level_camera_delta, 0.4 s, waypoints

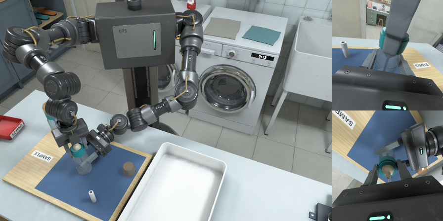R -335 776 602, 0 100 0, 83 0 56, 49. L -342 831 594, -68 18 -71, -73 -1 69, 55. Base. Camera 920, -1 69 72, 100 1 0

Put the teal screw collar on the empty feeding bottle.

R501500500501589500494 L499500501499500499494 B500500500
